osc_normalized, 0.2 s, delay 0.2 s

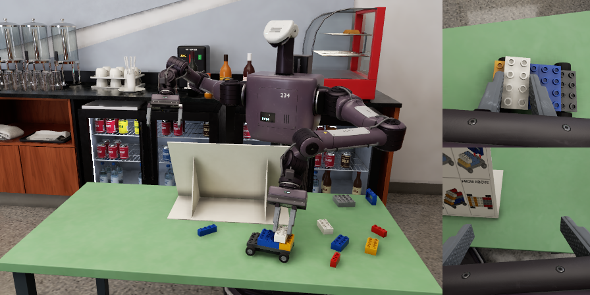R 343 -396 268, 60 28 -75, 46 -89 4, 110. L 617 186 75, 62 6 -78, 10 -99 0, 30. Base. Camera 1603 459 633, -86 -41 -29, -43 90 1

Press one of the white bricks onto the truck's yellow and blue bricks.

[0.000, 0.000, 0.000, 0.000, 0.000, 0.000, -1.00, 0.000, 0.000, 0.000, 0.000, 0.000, 0.000, 0.64, 0.000, 0.000, 0.000]
